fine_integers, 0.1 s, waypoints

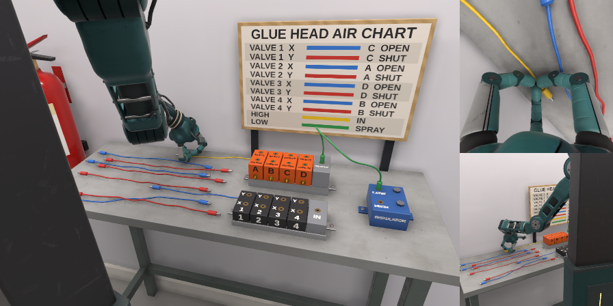R 512 292 2, 24 7 -97, -71 70 -12, 6, tips 0 -11 137, 8 5 136, -11 6 137. Base. Camera -194 -362 534, 72 50 -48, 54 -84 -5
51236,29176,221,-11321,26560,-377,605,0,-1131,13658,840,485,13571,-1123,648,13696,0,0,0

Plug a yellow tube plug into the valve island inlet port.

50893,28807,73,-11321,26537,-452,1419,0,-1516,13647,1377,849,13741,-1378,822,13613,1,0,1
